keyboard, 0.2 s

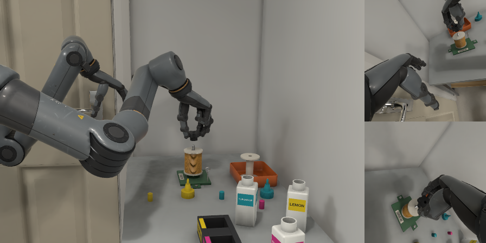R 34 305 1150, 0 100 -1, 81 1 59, 32, tips 17 22 123, 26 71 125, 6 71 124, -14 43 56. L -218 265 1248, 0 100 0, -86 0 -51, 96, tips 17 13 122, 29 -106 123, 6 -107 125, -18 -107 121. Base. Camera 1300, 0 23 97, 100 0 0

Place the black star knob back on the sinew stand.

R> f2 x15
